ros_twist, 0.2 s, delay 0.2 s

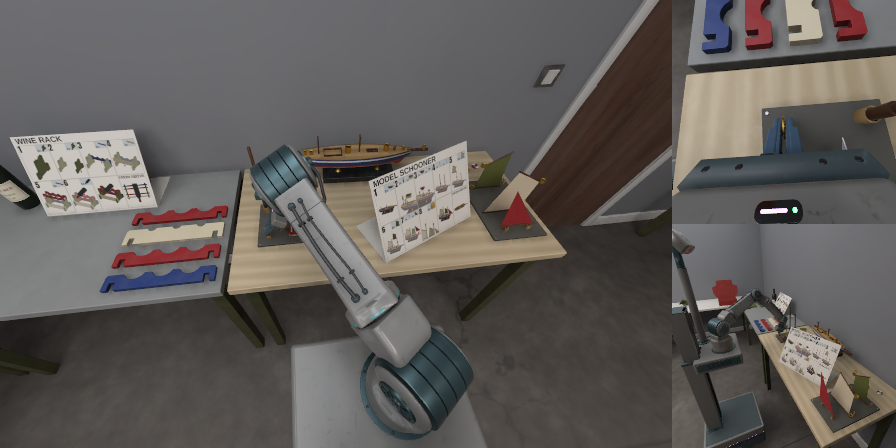R 609 313 51, 1 56 -83, 100 -1 1, 5. Base. Head -7 51. Camera -1 140 802, 62 -8 -78, -13 -99 0

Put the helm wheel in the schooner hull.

twist: {linear: {x: 0.000, y: 0.000, z: 0.036}, angular: {x: 0.00, y: 0.00, z: 0.00}}
gripper: {position: 0.000}
cmd_vel: {linear: {x: 0.000, y: 0.000}, angular: {z: 0.00}}
head: {pan: 0.00, tilt: 0.00}
